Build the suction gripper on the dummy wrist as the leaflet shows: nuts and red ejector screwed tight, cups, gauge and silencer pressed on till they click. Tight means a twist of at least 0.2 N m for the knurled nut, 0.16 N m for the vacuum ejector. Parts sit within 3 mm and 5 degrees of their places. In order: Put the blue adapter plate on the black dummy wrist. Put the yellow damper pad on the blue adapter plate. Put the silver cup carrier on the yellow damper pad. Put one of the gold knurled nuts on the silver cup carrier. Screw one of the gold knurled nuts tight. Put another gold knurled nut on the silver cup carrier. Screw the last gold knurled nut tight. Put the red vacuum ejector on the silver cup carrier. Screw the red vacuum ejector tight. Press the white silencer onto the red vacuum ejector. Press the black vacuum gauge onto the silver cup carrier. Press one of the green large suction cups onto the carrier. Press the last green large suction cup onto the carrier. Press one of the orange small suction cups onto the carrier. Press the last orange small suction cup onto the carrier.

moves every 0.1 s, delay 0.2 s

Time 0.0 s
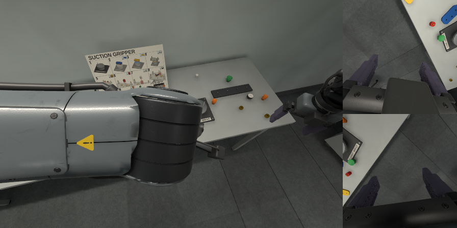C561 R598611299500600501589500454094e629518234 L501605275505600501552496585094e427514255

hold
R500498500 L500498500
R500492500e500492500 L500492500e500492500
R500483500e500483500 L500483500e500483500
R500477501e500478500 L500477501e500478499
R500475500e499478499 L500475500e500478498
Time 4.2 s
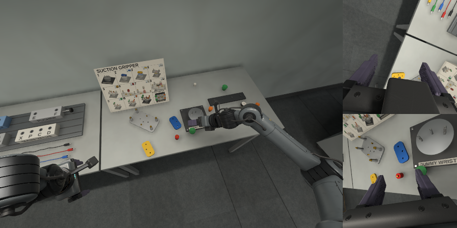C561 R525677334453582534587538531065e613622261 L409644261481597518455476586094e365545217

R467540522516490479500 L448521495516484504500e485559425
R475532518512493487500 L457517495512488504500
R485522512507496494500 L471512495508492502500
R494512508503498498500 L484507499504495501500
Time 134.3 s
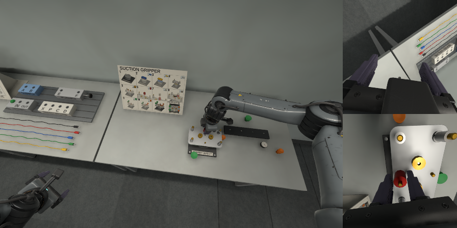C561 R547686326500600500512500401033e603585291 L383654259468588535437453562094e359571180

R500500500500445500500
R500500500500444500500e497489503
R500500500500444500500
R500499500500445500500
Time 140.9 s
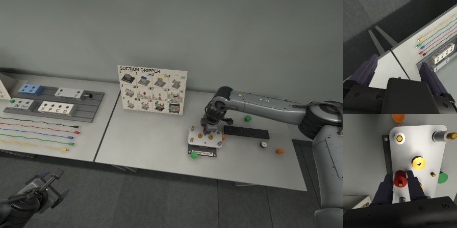C561 R547687326500600500511500401033e603585291 L383654259468588535437453562094e359571180

R500500500500445500500e496489504
R500500500501444500500
R500500500501444500500
R500500499500445500500
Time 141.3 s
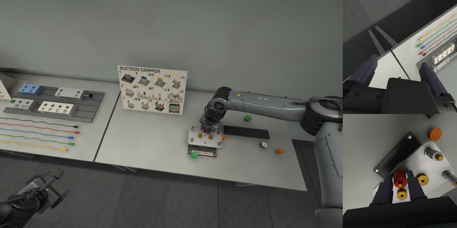C561 R547687327500600500587500451033e601581293 L383654259468588535437453562094e359571180

R499499500500445500500e493488505
R500500500500444500500
R500500500500444500500
R500500499500445500500
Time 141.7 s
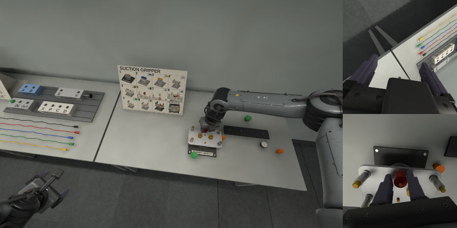C561 R547687326500600500594500533033e599576294 L383655259468588535437453562094e359571180

R500499500500445500500
R501500501500444500500e497496502
R501500501500444500500e500500500
R500500500500445500500e500500500
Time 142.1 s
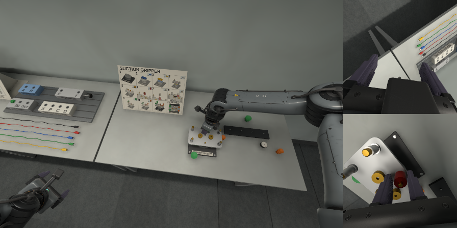C561 R547687326500600500548500588033e597573295 L383655259468588535437453562094e359571180

R500500500500445500500e502503499
R500500500500448500467
R501500499500468500500
R500500500500489500500
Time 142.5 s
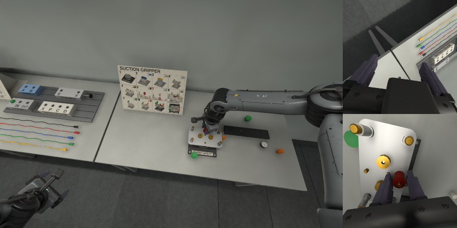C561 R547686326500600500458500591033e598573295 L383654259468588535437453562094e359571180

hold
hold
hold
hold
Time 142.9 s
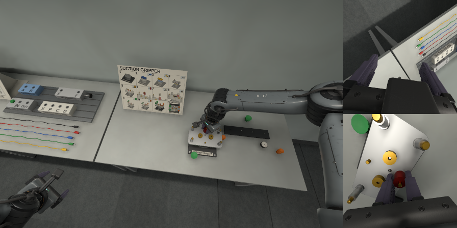C561 R547687326500600500449500586025e597572295 L383654259468588535437453562094e359571180

hold
R500500501500524500500
R499500501500547500500
R499500500500555500500
R499500500500555500500
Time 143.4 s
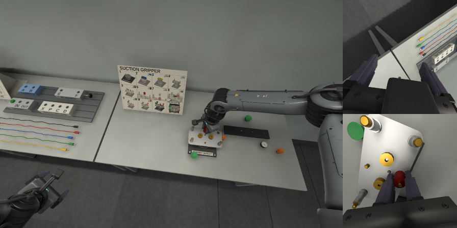C561 R547687326500600500482500598025e598574295 L383654259468588535437453562094e359571180

R499500500500556500500
R499500500500556500500
R499500500500556500500
R499500500500555500500e503507497
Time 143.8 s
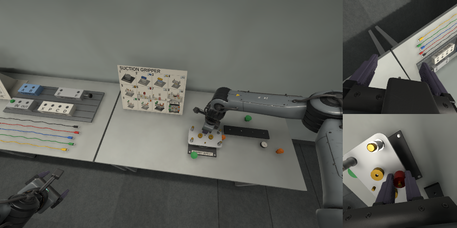C561 R547687326500600500553500585025e600578293 L383654259468588535437453562094e359571180

R499500500500555500500
R499500500500556500500
R499500500500556500500
R499500500500555500500
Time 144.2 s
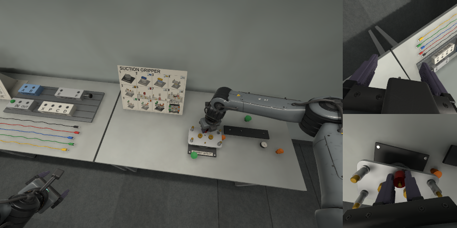C561 R547687326500600500599500517025e602583292 L383655259468588535437453562094e359571180

R499500500500556500500e501507498
R499500500500556500500
R499500501500556500500
R499500501500555500500
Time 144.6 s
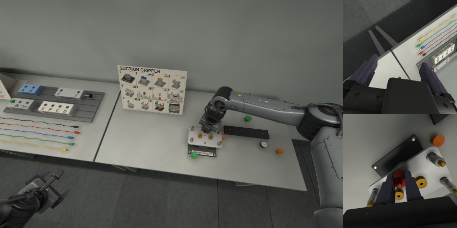C561 R547687326500600500578500437025e603587290 L383654259468588535437453562094e359571180

R499500501500555500500
R499500501500556500500
R499500501500556500500e500502499
R499500501500556500500e499496502
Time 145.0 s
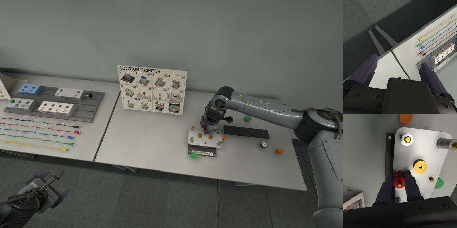C561 R547687326500600500494500400025e604592288 L383654259468588535437453562094e359571180

R499500501500555500500
R499500501500555500500e500501500
R499500501500556500500e499498501
R499500501500556500500
